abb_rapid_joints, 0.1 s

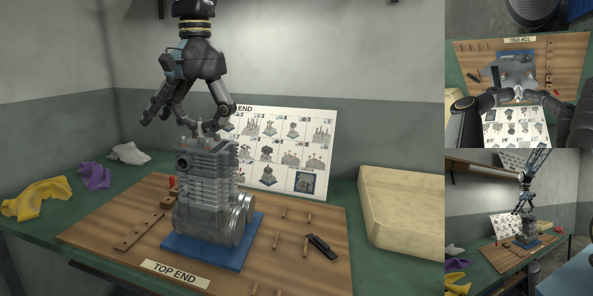R joints 39 15 32 107 -9 59 -93, 626 -121 296, 1 0 -100, 1 100 0, 14, tips 0 -20 158, 30 125 157, 0 18 160, -30 123 158. Torso joints 456. Base. Camera 204 -407 442, 82 45 -35, 48 -88 -1
MoveAbsJ [39.0,15.5,31.7,107.2,-9.3,59.4,-93.2], vmax, fine, tool0;
g_MoveTo 13.9;
Set_thumb [0.0,-19.6,157.6];
Set_index [30.3,124.5,157.2];
Set_middle [0.0,17.5,159.8];
Set_ring [-30.3,123.3,158.3];
Set_torso [456.2];
Set_base [0.0,0.0,0.0];

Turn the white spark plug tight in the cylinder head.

MoveAbsJ [42.9,16.1,36.4,107.3,-10.8,59.7,-114.3], vmax, fine, tool0;
g_MoveTo 14.0;
Set_thumb [0.0,-19.5,157.6];
Set_index [30.3,123.9,158.1];
Set_middle [0.0,16.9,159.7];
Set_ring [-30.3,125.1,157.1];
